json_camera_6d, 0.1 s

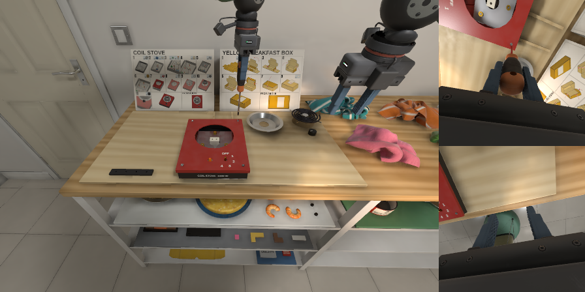R 305 -90 422, 1 65 76, 100 1 -2, 50. L 77 -250 604, -2 76 66, -10 -65 75, 32. Base. Camera 476, 0 -75 -66
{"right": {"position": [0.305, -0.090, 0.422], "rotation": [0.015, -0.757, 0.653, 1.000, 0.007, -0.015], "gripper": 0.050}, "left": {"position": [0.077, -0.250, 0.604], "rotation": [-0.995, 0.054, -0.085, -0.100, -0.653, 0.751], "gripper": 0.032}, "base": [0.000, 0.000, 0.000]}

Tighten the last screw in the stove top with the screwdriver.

{"right": {"position": [0.305, -0.090, 0.422], "rotation": [0.015, -0.757, 0.653, 1.000, 0.007, -0.015], "gripper": 0.050}, "left": {"position": [0.077, -0.237, 0.615], "rotation": [-0.994, 0.058, -0.093, -0.108, -0.652, 0.751], "gripper": 0.023}, "base": [0.000, 0.000, 0.000]}
